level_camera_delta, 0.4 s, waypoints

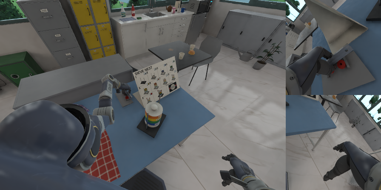R 391 608 65, 0 100 0, 49 0 87, 96, tips 15 -12 123, 21 102 125, 4 107 125, -12 107 122, -28 105 102. L -141 683 613, -1 100 0, -85 0 -53, 0, tips 15 -43 122, 23 -52 124, 6 -52 123, -11 -43 56, -22 -42 51. Base. Head 30 48. Camera 1511, 0 75 67, 100 0 0

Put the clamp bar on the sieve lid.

R500500500500500500500t500500499i500504498m500501500r500500500l500500499 L500488499t501490496i499505498m499506497r500500500l501501500 B501500500 E498499
